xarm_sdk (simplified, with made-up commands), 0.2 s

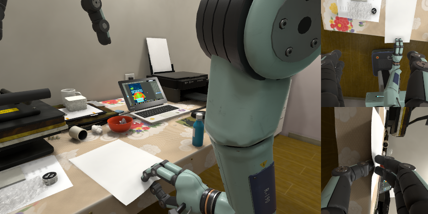R 555 -29 3, 98 -5 -18, 18 -1 98, 0, tips 0 -11 175, 15 9 177, -15 10 177. L 592 163 388, 0 0 -100, 0 -100 0, 152, tips 0 92 177, 15 -91 178, -15 -91 178. Camera 238 325 362, 60 -75 -29, -78 -63 1
right.set_servo_cartesian([554.6, -29.0, 2.6, 100.2, -0.1, 86.9])
right.set_gripper_position(0)
right.move_thumb(0.0, -10.7, 174.7)
right.move_index(15.2, 8.9, 176.9)
right.move_middle(-15.2, 9.8, 177.2)
left.set_servo_cartesian([591.8, 162.6, 387.7, 180.0, 0.0, 0.0])
left.set_gripper_position(850)
left.move_thumb(0.0, 92.1, 176.6)
left.move_index(15.2, -90.6, 178.0)
left.move_middle(-15.2, -90.6, 178.0)

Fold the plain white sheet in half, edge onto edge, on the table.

right.set_servo_cartesian([555.1, -28.9, 2.5, 100.2, -0.1, 87.0])
right.move_thumb(0.0, -8.7, 176.7)
right.move_index(15.2, 8.8, 176.7)
right.move_middle(-15.2, 8.6, 176.8)
left.set_servo_cartesian([591.9, 162.4, 387.6, 180.0, 0.0, 0.0])
